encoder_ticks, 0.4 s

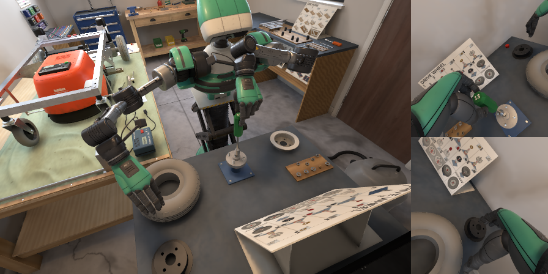R joints 86 64 -55 64 93 -77 -30, 599 -460 190, 0 0 -100, 89 46 0, 96, tips 15 -10 124, 21 99 126, 4 104 126, -12 104 122, -28 102 103. L joints 107 8 -71 89 64 -93 69, 501 -120 284, 1 -9 -100, -98 18 -3, 14, tips 15 -27 124, 15 -66 125, 7 -45 62, -10 -43 56, -22 -42 51. Torso joints 224. Base. Camera 950 -368 690, -70 19 -69, 33 94 -7
3029,2772,1427,2779,3102,1168,1703,96,15,-10,124,21,99,126,4,104,126,-12,104,122,-28,102,103,3270,2138,1242,3065,2773,994,2829,14,15,-27,124,15,-66,125,7,-45,62,-10,-43,56,-22,-42,51,224,0,0,2048

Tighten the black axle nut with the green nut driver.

3029,2772,1427,2779,3102,1169,1702,96,15,-10,123,21,103,125,4,104,126,-12,104,122,-28,102,103,3279,2138,1244,3041,2769,981,2834,0,16,-41,121,17,-53,121,7,-45,62,-10,-43,56,-22,-42,51,225,0,0,2048
